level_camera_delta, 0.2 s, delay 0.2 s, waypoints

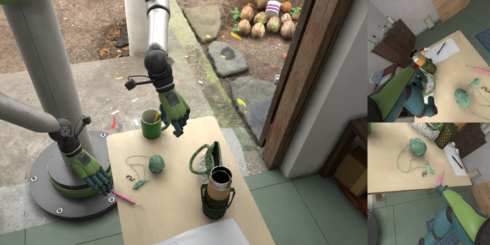R -291 992 627, -17 98 -2, 87 14 -48, 96, tips 15 -36 106, 21 130 107, 4 131 108, -12 131 104, -31 125 83. L -12 799 693, -1 100 1, -57 -1 82, 22, tips 17 -21 107, 17 -73 108, 6 -43 74, -9 -40 66, -22 -39 60. Camera 1002, 3 74 67, 100 -4 0

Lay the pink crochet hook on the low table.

R518500489500497500500t500500501i500500500m501500500r500500499l500500501 L500500499499500499501t500500500i500500500m500500500r500500500l500500500
